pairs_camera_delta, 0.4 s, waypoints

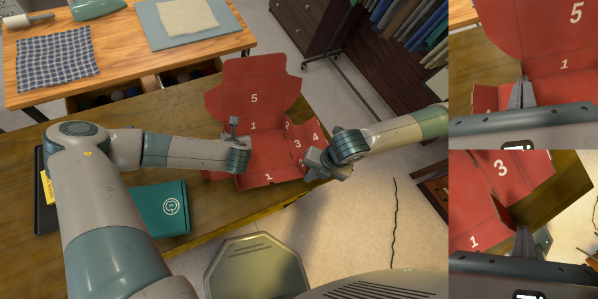R 294 101 796, -5 42 91, 90 42 -14, 0. L 1 -48 827, -11 -26 96, 99 -13 8, 2. Base. Camera 781, 5 -42 -91

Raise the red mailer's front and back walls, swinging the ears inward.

R: position x=-15 y=-60 z=-9 rotation rx=+0.2 ry=-1.9 rz=-4.3 grip=+1 | L: position x=-9 y=+7 z=+1 rotation rx=+7.6 ry=+9.6 rz=+10.5 grip=-2 | base forward=+0 left=+0 turn_left=+0.0
